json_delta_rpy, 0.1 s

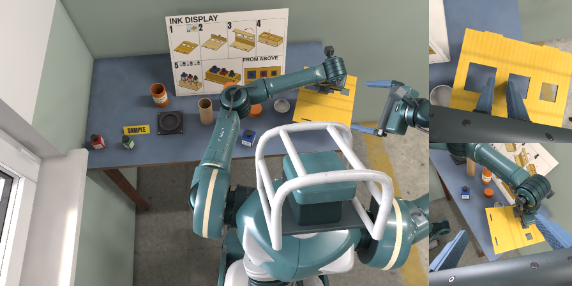R 358 -144 319, 44 62 -65, 88 -17 43, 110. L 561 -77 107, 38 -4 -92, -11 -99 0, 20. Base. Camera -170 132 1094, 41 11 -90, 18 -98 -4

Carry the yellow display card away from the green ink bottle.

{"left": {"position": {"x": 1.6, "y": -3.4, "z": -12.5}, "grip": 0.09}}
